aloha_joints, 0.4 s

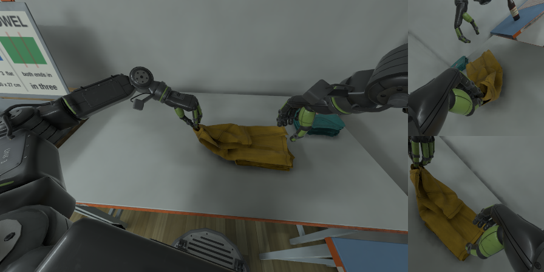R joints 102 51 -76 122 -99 82 -130, 430 -135 187, -1 0 -100, 92 39 -1, 44, tips 15 17 125, 21 76 125, 4 77 125, -12 76 121, -28 79 109. L joints 81 61 -75 102 127 -58 -51, 456 157 115, 5 -31 -95, -15 94 -32, 0, tips 15 -38 124, 22 -49 125, 4 -46 125, -12 -47 122, -28 -49 110. Torso joints 292. Base. Camera 98 22 460, 65 18 -73, 27 -96 0
[1.420, 1.069, -1.314, 1.777, 2.223, -1.004, -0.886, 0.00, 0.015, -0.038, 0.124, 0.022, -0.049, 0.125, 0.004, -0.046, 0.125, -0.012, -0.047, 0.122, -0.028, -0.049, 0.110, 1.780, 0.894, -1.319, 2.136, -1.722, 1.432, -2.269, 0.46, 0.015, 0.017, 0.125, 0.021, 0.076, 0.125, 0.004, 0.077, 0.125, -0.012, 0.076, 0.121, -0.028, 0.079, 0.109, 0.292, 0.000, 0.000, 0.000]

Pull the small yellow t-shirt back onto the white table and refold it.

[1.371, 1.093, -1.305, 1.773, 2.244, -0.992, -0.946, 0.00, 0.020, -0.068, 0.108, 0.018, -0.029, 0.115, 0.005, -0.038, 0.120, -0.012, -0.047, 0.122, -0.028, -0.049, 0.110, 1.781, 0.894, -1.319, 2.136, -1.722, 1.432, -2.269, 0.46, 0.015, 0.018, 0.125, 0.021, 0.077, 0.125, 0.004, 0.076, 0.125, -0.012, 0.077, 0.121, -0.028, 0.079, 0.109, 0.292, 0.000, 0.000, 0.000]
